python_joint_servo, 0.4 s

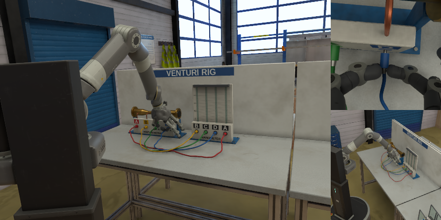R joints 49 44 22 99 143 -20 -54, 643 -368 56, 38 -21 -90, -49 -87 0, 6, tips 0 -18 159, 30 94 176, 0 11 161, -30 94 176. Torso joints 786. Base. Camera -824 -316 479, 98 -4 -20, -5 -100 -6
arm.servo_j([0.862, 0.771, 0.378, 1.721, 2.488, -0.344, -0.944])
arm.gripper.move(0.006)
arm.move_thumb(0.000, -0.018, 0.159)
arm.move_index(0.030, 0.094, 0.176)
arm.move_middle(0.000, 0.011, 0.161)
arm.move_ring(-0.030, 0.094, 0.176)
torso.move(0.786)
base.move(0.000, 0.000, 0.000)

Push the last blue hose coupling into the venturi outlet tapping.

arm.servo_j([0.864, 0.789, 0.388, 1.690, 2.496, -0.364, -0.949])
arm.gripper.move(0.000)
arm.move_thumb(0.000, 0.001, 0.146)
arm.move_middle(0.000, -0.018, 0.140)
arm.move_ring(-0.030, 0.093, 0.176)
